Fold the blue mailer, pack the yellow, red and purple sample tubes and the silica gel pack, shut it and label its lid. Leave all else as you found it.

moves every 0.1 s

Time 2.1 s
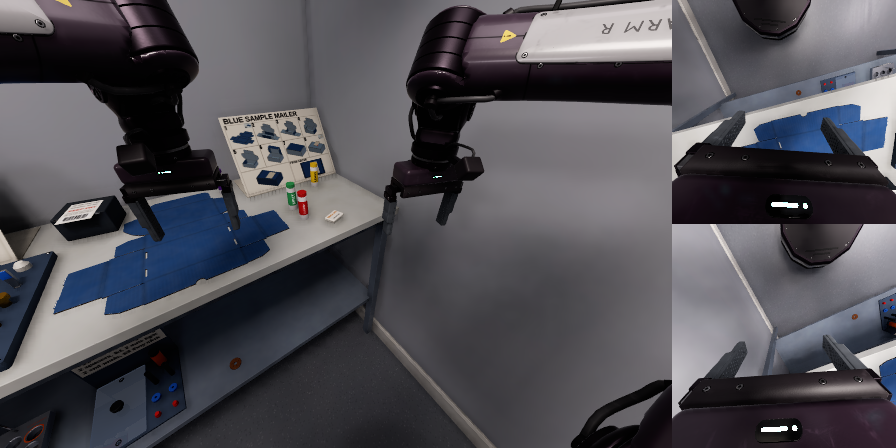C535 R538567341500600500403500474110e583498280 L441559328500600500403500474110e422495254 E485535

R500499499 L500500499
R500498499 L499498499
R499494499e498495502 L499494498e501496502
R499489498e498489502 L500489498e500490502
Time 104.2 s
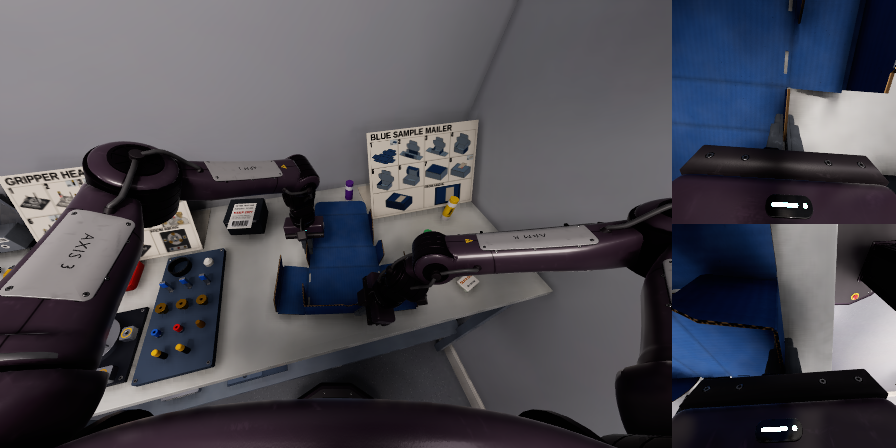C549 R513654305462592505504507400003e605556290 L477652352504599490400504498003e429549309 E500549

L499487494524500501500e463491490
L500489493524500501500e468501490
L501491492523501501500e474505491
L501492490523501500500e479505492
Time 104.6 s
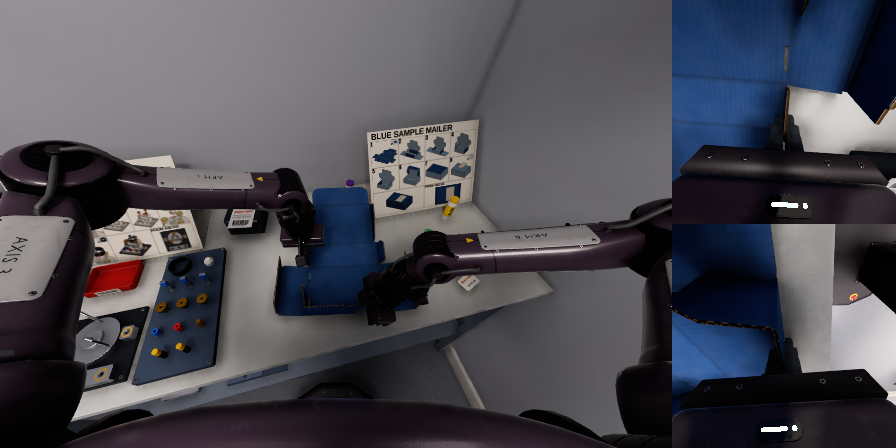C549 R513653305462592505504507400003e606556290 L477646350503596526400503498003e415547305 E500549

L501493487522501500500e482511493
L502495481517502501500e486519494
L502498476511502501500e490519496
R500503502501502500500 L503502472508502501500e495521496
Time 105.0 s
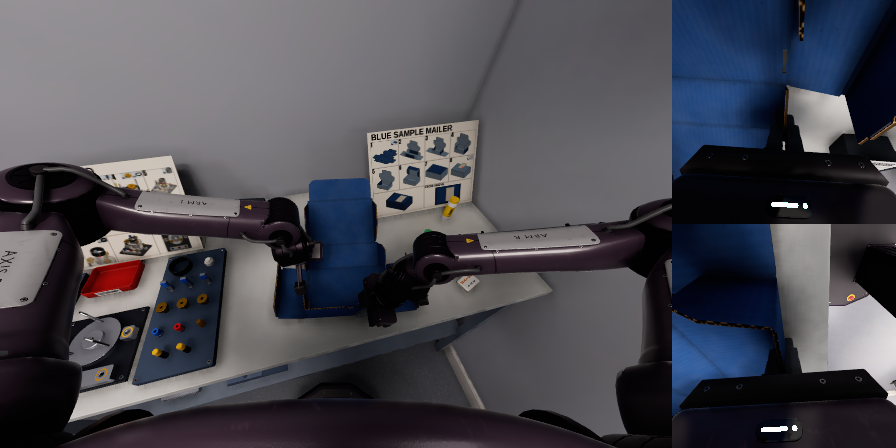C549 R514654304462593503505506400005e606556290 L477644344501585552400502499003e408553302 E500549

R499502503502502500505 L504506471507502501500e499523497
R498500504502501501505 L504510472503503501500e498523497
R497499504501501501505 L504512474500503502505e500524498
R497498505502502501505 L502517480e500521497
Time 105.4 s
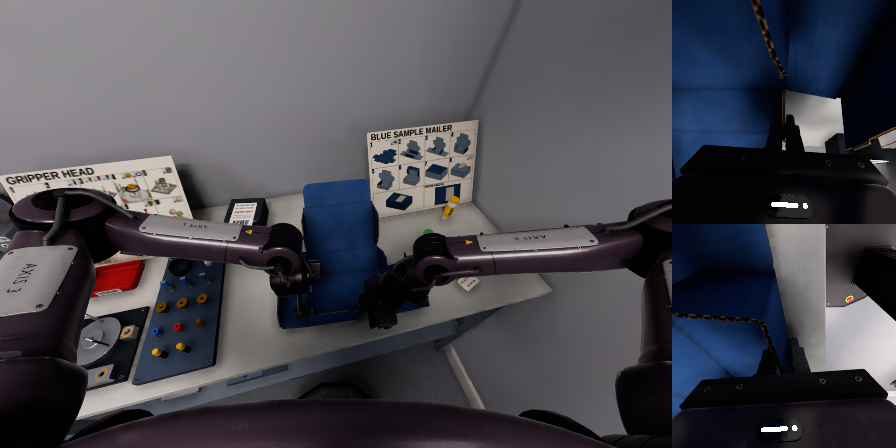C549 R514655304463593503505505400017e606556290 L477646336500580561400500500005e407562302 E500549

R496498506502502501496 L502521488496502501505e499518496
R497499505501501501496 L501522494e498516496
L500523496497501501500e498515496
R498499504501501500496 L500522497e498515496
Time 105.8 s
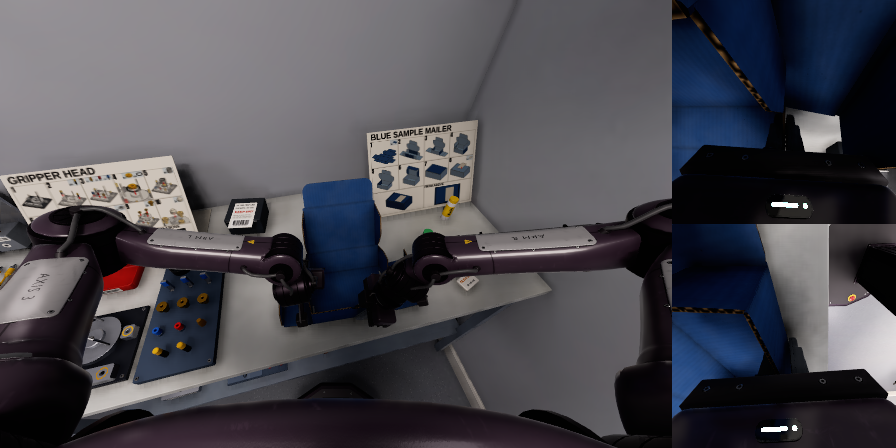C549 R514655305462593504504506400014e605556291 L478651334501580560400501500004e406569300 E500549

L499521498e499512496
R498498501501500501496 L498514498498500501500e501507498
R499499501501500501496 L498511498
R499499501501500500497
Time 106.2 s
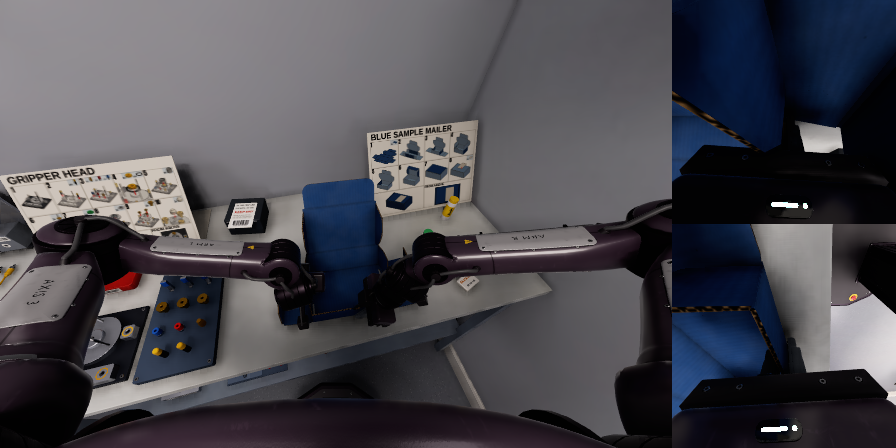C549 R513655305462592505504507400010e606556291 L478655334501581559400501499004e406572299 E500549

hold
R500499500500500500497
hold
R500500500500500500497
